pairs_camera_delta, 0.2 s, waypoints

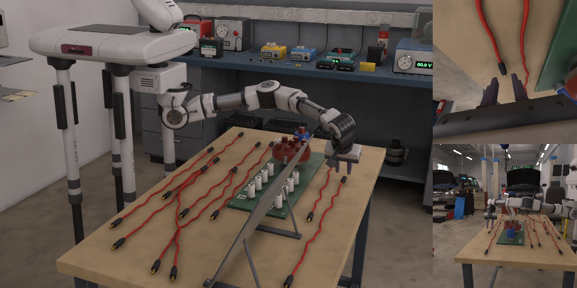R 437 88 1738, 21 65 73, -91 -15 39, 28. Base. Camera 1566, 0 -94 -35

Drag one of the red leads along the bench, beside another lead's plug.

position x=+4 y=+24 z=+11 rotation rx=-0.2 ry=+0.2 rz=+0.1 | base forward=+0 left=+0 turn_left=+0.0
